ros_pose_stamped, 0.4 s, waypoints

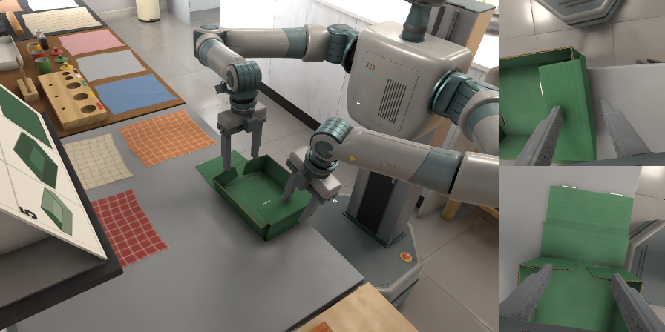R 563 -115 864, 0 0 -100, -100 1 0, 87. L 561 112 859, 0 -25 -97, 0 97 -25, 58. Base. Camera 1086 564 1549, -49 -60 -64, -79 61 4
right_pose: {position: {x: 0.5628, y: -0.1151, z: 0.8644}, orientation: {x: -0.704, y: 0.710, z: 0.000, w: 0.001}}
right_gripper: {position: 0.0871}
left_pose: {position: {x: 0.5606, y: 0.1119, z: 0.8590}, orientation: {x: 0.001, y: 0.992, z: -0.128, w: 0.000}}
left_gripper: {position: 0.0577}
base: {forward: 0.0000, left: 0.0000, turn_left: 0.000}

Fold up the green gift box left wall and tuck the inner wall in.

right_pose: {position: {x: 0.5625, y: -0.1154, z: 0.8558}, orientation: {x: -0.705, y: 0.710, z: 0.001, w: 0.002}}
right_gripper: {position: 0.0752}
left_pose: {position: {x: 0.5603, y: 0.1122, z: 0.8578}, orientation: {x: 0.001, y: 0.992, z: -0.126, w: -0.001}}
left_gripper: {position: 0.0576}
base: {forward: 0.0000, left: 0.0001, turn_left: 0.000}
